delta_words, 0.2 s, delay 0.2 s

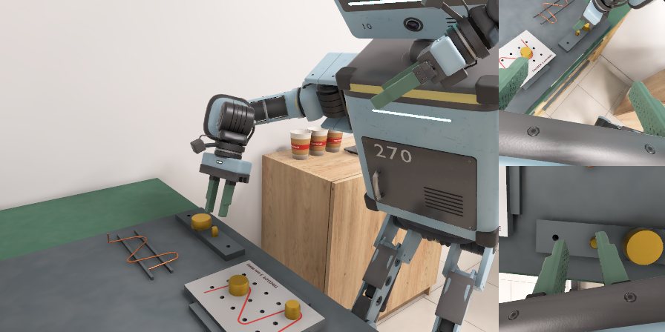R -76 371 819, -21 94 -27, -78 0 62, 31. L 228 90 664, -70 61 37, 43 -7 90, 110. Camera 1278, 0 31 95, 100 0 0

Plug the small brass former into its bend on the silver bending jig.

R left 6 down 17 away 11 tipaway 0 L right 0
